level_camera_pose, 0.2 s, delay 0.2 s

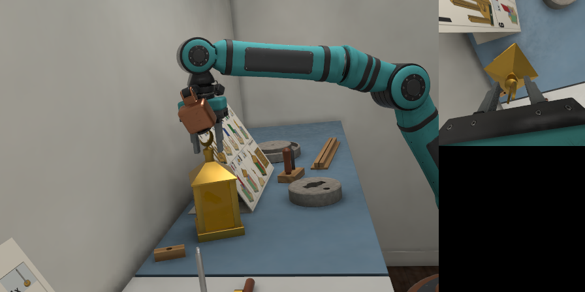R -56 226 1034, 0 100 0, 96 0 -29, 50. Camera 445, -3 21 98, 99 13 0
R486557509500600500596500471050

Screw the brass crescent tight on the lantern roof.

R486557509500600500596500472000
